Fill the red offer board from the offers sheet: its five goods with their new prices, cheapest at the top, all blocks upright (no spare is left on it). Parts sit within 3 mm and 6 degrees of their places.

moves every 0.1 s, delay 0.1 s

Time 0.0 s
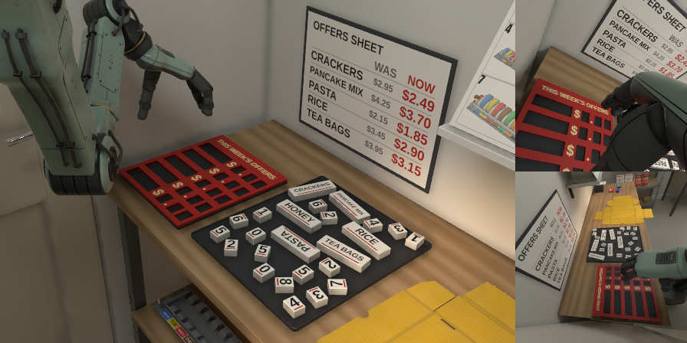C532 R457645540500600500593500536115t519487648i527625649m505626650r484626645e432625448

hold
Rm500498500
Ri497500500m500477498r500488501
Ri495500500m501448482r500451492
Ri493500499m502436455r502430465
Rm502455450r503442438
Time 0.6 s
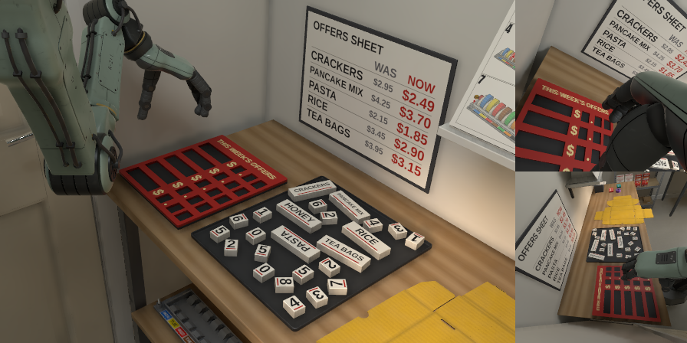C532 R457645540500600500593500536105t519487648i524625649m505597646r484606646e432625448

Rm502481466r503474446
Rm501496487
Rm500499493r500500492
Ri500501500m500500494
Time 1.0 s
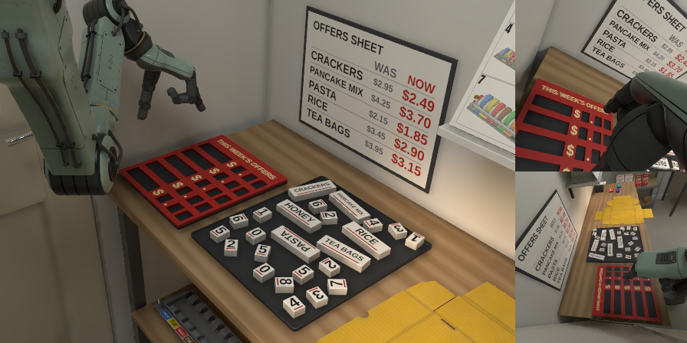C532 R457645540500600500593500536080t520487647i520621650m508552596r486548582e432625448

R502501496500499500500t500503501i500497500
R506503491500497500500t500507501i500493500
R513508481500493500500t500510501i500491500
R521512470500488500500t500511500i500491500
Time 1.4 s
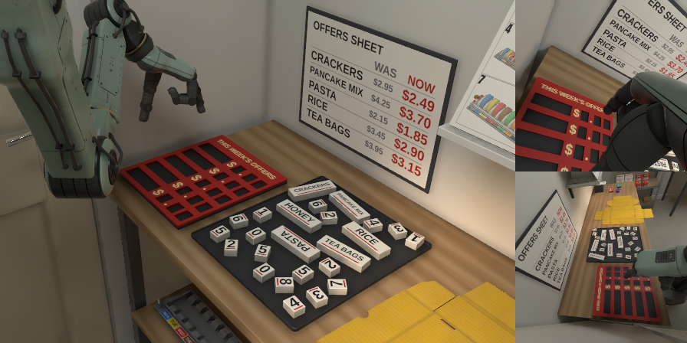C532 R458646538500600500593500538075t520490648i520617650m508553590r486548580e433626445

R528516460500484500500t500510500i500490500
R532518454501482500500t500510500i500490500
R532518453501483500500t500510500i500490500
R530517456500484499500t500511500i500490500
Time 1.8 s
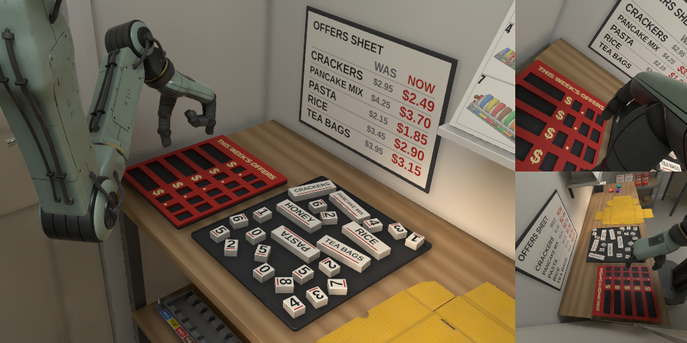C532 R469652521500600500581500558055t520504649i520604650m508552590r486548580e436632423

R528517459500484499500t500511500i500489500
R526516463500485499500t500510500i500489500
R525514466500487499500t500510500i500489500
R523514467500488500500t500510500i500495500
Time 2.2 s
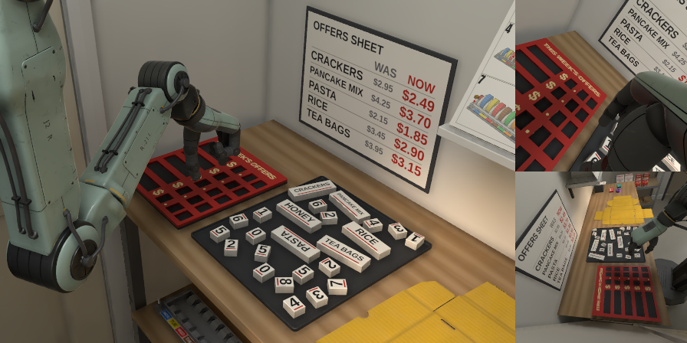C532 R481660502500600500564499577035t520517649i520590650m508552590r486548580e432633403

R522514468500488500500t500510500i500495500
R522513468500488499500t500500499i500496500r500500499
R522513468500488499500t500499500i500499500
R522513469500488500500t500501500i500499500
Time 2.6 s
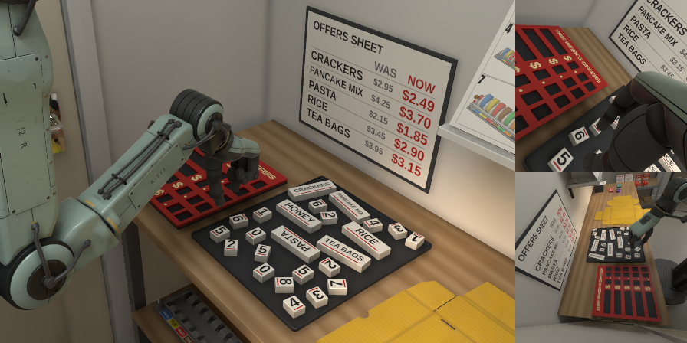C532 R490665487500600501548499588021t520528649i520583650m508552590r486548580e425633397

R522513469500488500500t500504500
R522512469499488499500t500501500i500498500
R523513468499487499500t500503499i500496499m500500498r500500499
R525514466499487500500t500502500i500499500m500500501r500500501
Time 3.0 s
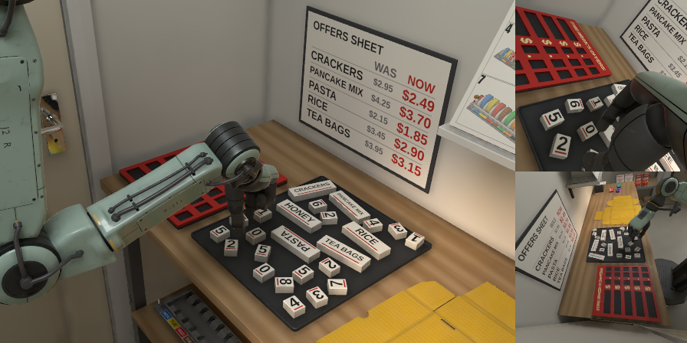C532 R499671473500600502531498595020t520528649i520582650m508552590r487548579e422633400

R526515465499486500500i500498500m500500501r500501500
R526515464499486500500t500502500i500498500m500500498r500500498
R525515464499486500500t500501500i500501500m500501500r500500501
R520512471499488500500m500500501r500500501
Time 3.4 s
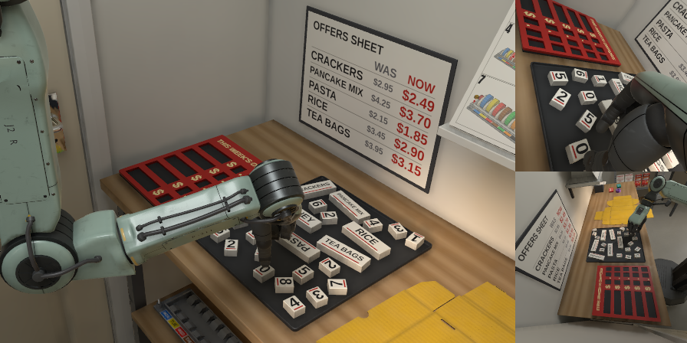C532 R510678457500600503510497599016t520530648i521580650m508552589r486549579e429633405

R514508481499492500500
R507504490
R502500497498499500500
R499500500
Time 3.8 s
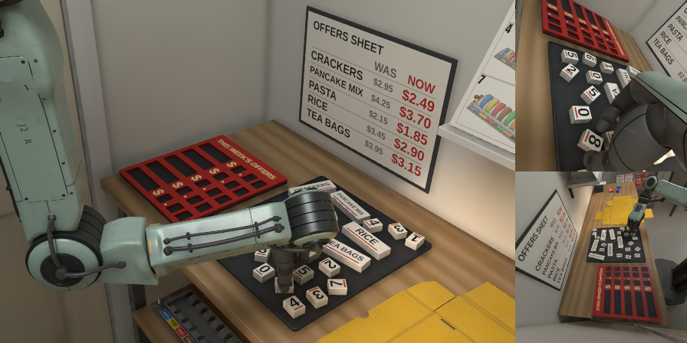C532 R516681447500600503497497600017t520531648i521581650m508552590r486549580e437633407

hold
R500501501
R501505506
R502511512500499500500
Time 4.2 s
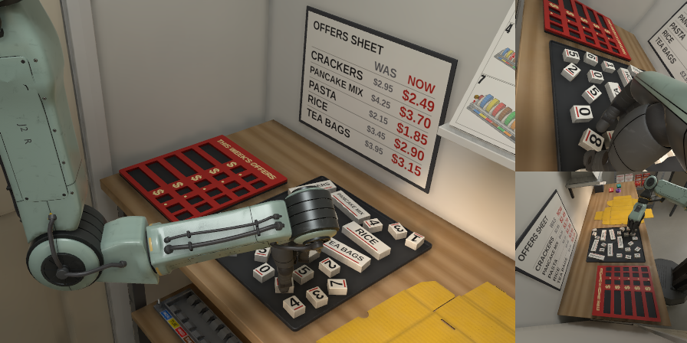C532 R516682447500600502497498600017t520531648i521581650m508552590r486549580e437633407

R502514510
R501514504i500499500
R500509500t499504500i500495500
R500503499
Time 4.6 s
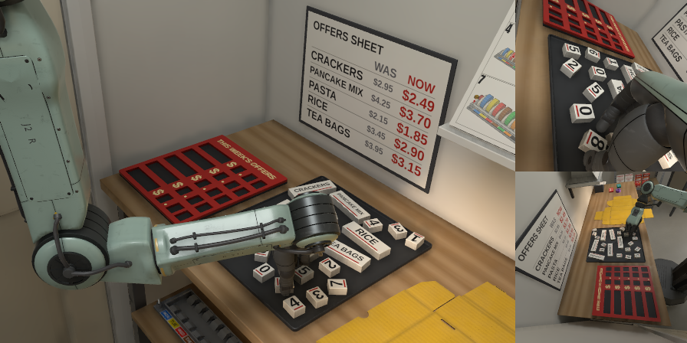C532 R517687451500600502496498600017t520531648i521581650m508552590r486549580e438633407

R500500500t500504500i500495500
R500499500t500504500i500495500
R500496500t500501500i500498499m500500499r500500499
R500492500m500500498r500500498
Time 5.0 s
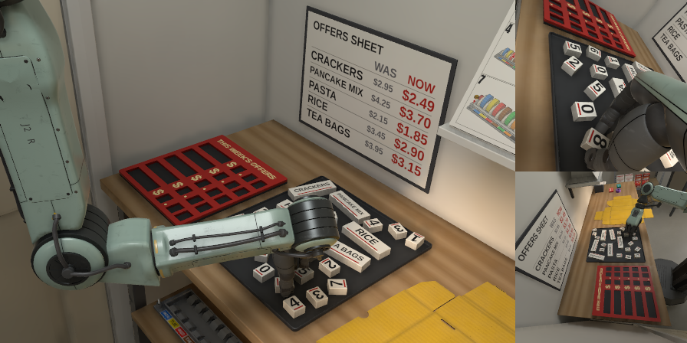C532 R517688451500600502496498600011t519534649i520577651m508552590r486549580e438633407

R500487500m500500497
R500484501m500500497r500500498
R499486506500499500500i500499500
R497491513500497500500
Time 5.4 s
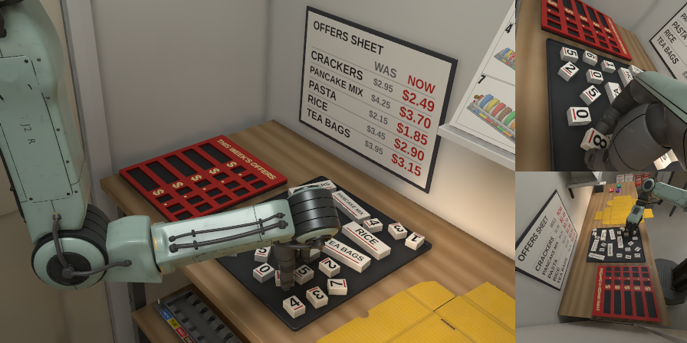C532 R517683451500600502496498600012t519534649i521576650m508553587r486549578e438633407

R494495525500495500500
R491497537500493500500t500502500i500498500r500500499
R489499548500491500500
R488500555500489500500t500503499
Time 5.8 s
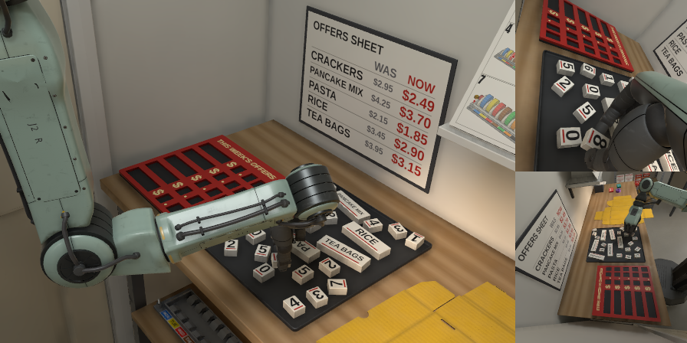C532 R515680462500600502489498599012t519534649i521577650m508553586r486549577e441633409

R487500557501488501500i500497499
R487500557502489501500
R487500557501489500500
R487499558501489500500
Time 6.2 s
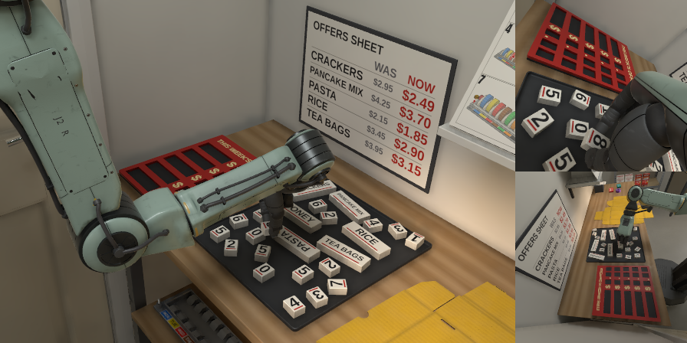C532 R510680487499600501472499596011t519534648i521576650m508552586r487549576e450632416

R487499558502489500500
R487500557502489500500
R487500557501488500500
R487499557501489500500
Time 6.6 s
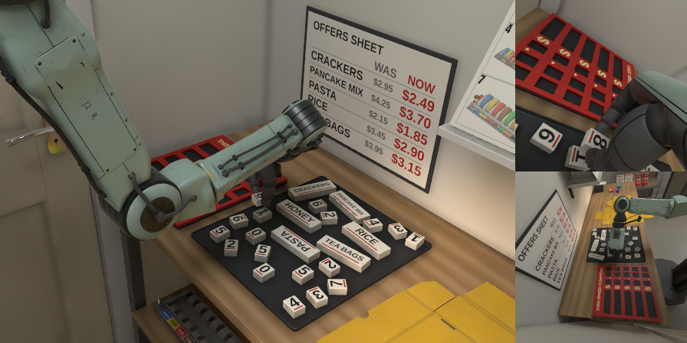C532 R505680513499600501456499590011t519534648i521576650m508552586r487549576e460627430

R488500552502490500500
R490501545502491500500
R493503533501494500500
R496504521501496500500
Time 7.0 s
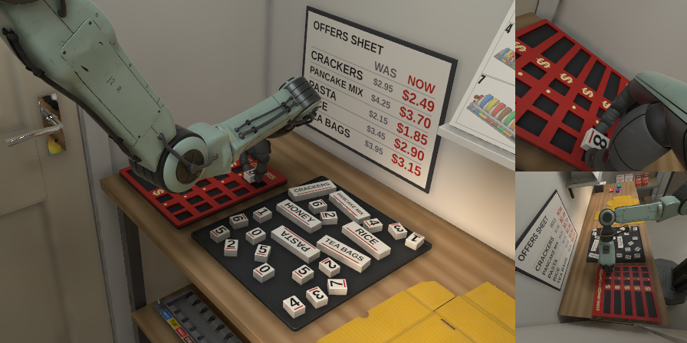C532 R501680536499600501442499581011t519534648i521576650m508552586r487549576e468618448

R498503510
hold
hold
R499506500500501500500
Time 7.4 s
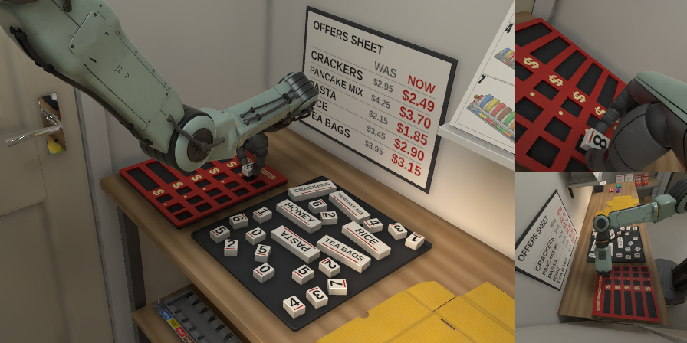C532 R500682542499600502439498579011t519534648i521576650m508552586r487549576e470614453

R499511501500502499500
R499510501
R500507500
hold
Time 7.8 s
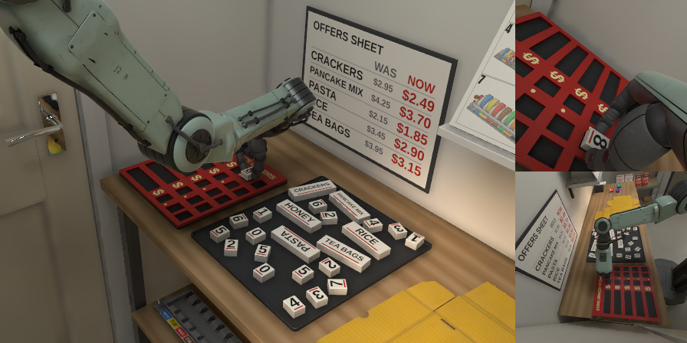C532 R500685542500600501440499580011t519534648i521576650m508552586r487549576e470614453

hold
hold
Rt500501500i500499500
Rt499500500i500500501
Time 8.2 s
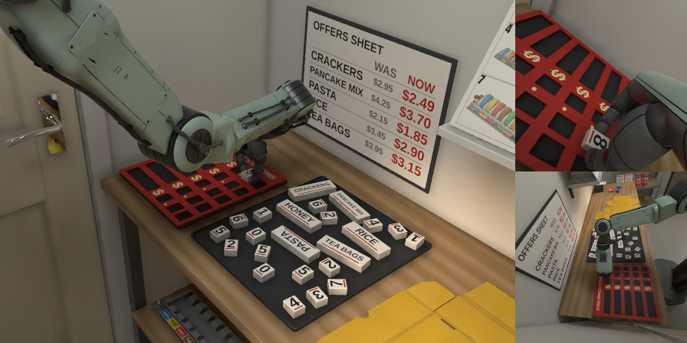C532 R500686542500600502440499580011t519534648i521576650m508552586r487549576e470614453

Rt500499500i500501500
hold
Rt501499500i500501499
Rt500498500i499502500
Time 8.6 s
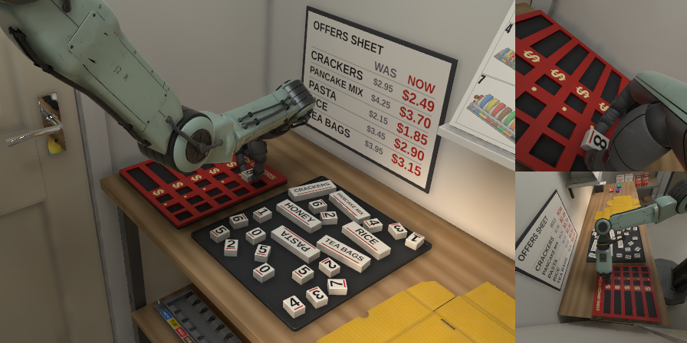C532 R500686542500600502440499580013t519533649i521577650m508552586r487549576e470614453

Rt500498500i499503500
Ri499503500
Ri500503500
Rm500500502r500500502
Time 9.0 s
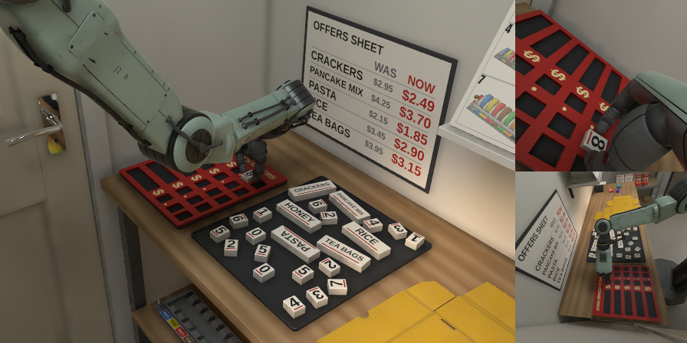C532 R500686542500600502440499580016t519531649i520579650m508552586r487549576e470614453

R500496500r500500503
R501489499m500500502
R501487494499501500500t500497500i499504500m500500502
R502491489499504500500t501496500i499504500r500500501
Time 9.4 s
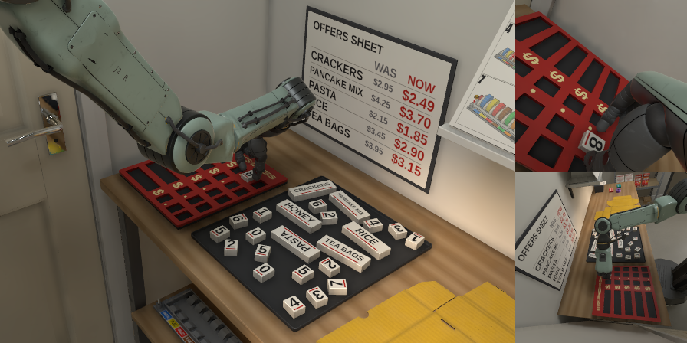C532 R500684542500600502440499580017t519531649i521581650m508552588r486549579e470615453

R502495479500507500500
R503497468500511500500
R505498459500515501500i500501500
R506500451500517501500
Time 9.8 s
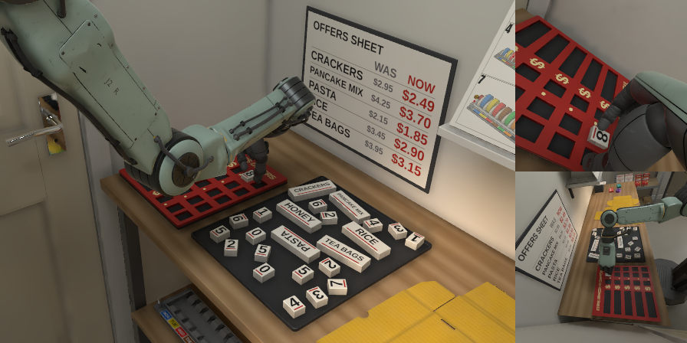C532 R501681533500600501449499586023t520527649i520585650m508552590r486549580e465621443

R507501446500519500500
R507501442500521500500
R507501439500522501500
R508501437499523500500
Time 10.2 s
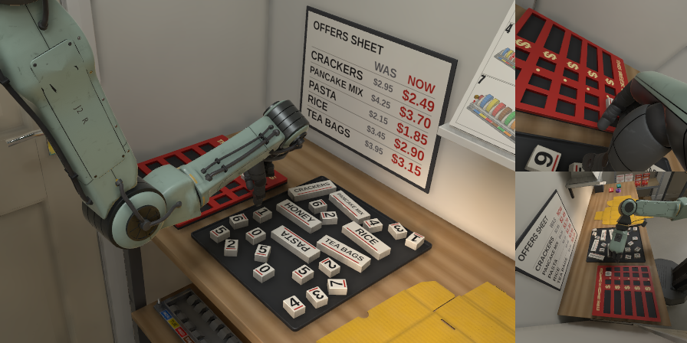C532 R503680509500600502476498597023t520527649i520586650m508552590r486549580e451631422

R508501437499522500500
R507502443499520500500
R506503451499518500500
R504504464499513500500
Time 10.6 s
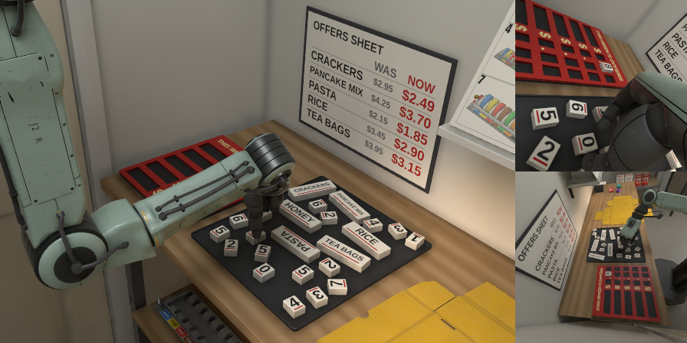C532 R505680482500600503510497599023t520527649i520586650m508552590r486549580e433633406

R503504476499509500500
R502503488
hold
hold
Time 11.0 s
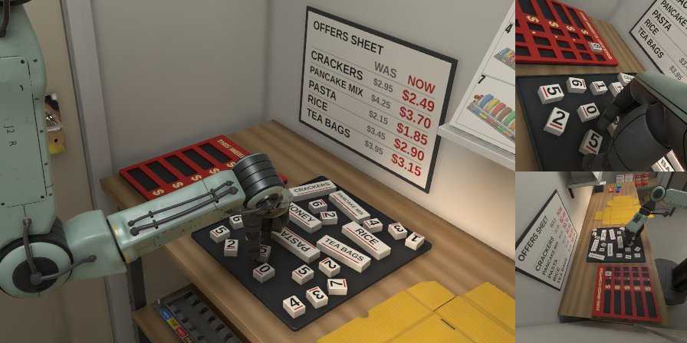C532 R505682471500600503524497597023t520527649i520586650m508552590r486549580e425633403

R500500500
R500501500
R503505504
R505510508
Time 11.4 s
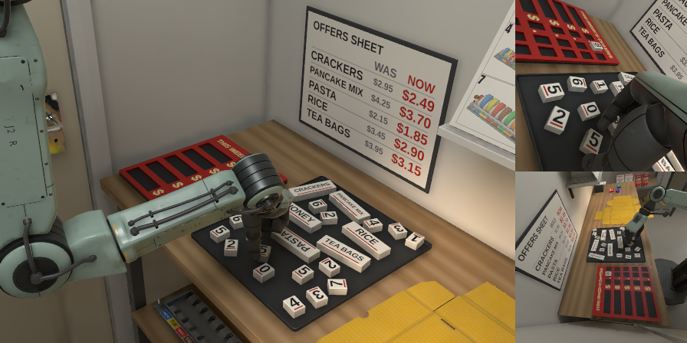C532 R506682471500600502524498597023t520527649i520586650m508552590r486549580e425633403

R504514507
R502515503t500501500i500499500
R500510500t500505500i500495500
hold
